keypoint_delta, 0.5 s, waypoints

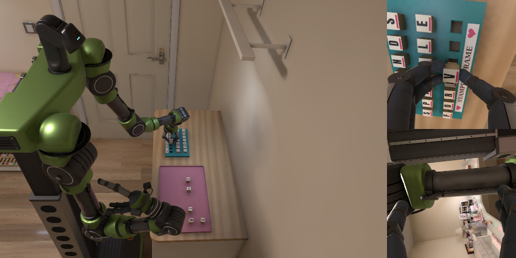R -208 829 518, -97 11 23, 10 99 -3, 126, tips 0 -75 146, 12 74 147, -12 74 147. L -20 1348 1286, 6 100 1, -100 6 -8, 17, tips 0 17 144, 12 -18 146, -12 -17 146. Base. Camera 1410, 7 69 72, 100 -10 0

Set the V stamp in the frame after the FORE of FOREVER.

R499500499500500500501500501 L501505500511499500482501498t500490496i500508497m500509497 B500500500
